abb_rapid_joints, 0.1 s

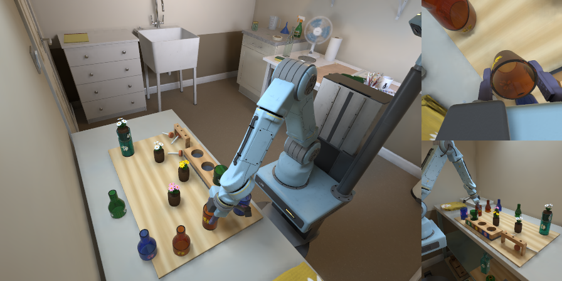R joints -5 27 8 122 -50 23 67, 529 59 78, 31 -12 -94, -35 -94 0, 57. Torso joints 442. Base. Camera 790 405 762, -44 -65 -62, -85 52 6
MoveAbsJ [-5.2,27.1,7.7,122.2,-50.2,22.7,67.1], vmax, fine, tool0;
g_MoveTo 57.0;
Set_torso [441.8];
Set_base [0.0,0.0,0.0];

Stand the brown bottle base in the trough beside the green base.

MoveAbsJ [-4.2,26.2,8.9,121.9,-49.3,24.1,65.3], vmax, fine, tool0;
g_MoveTo 52.2;
Set_base [0.0,0.1,0.0];
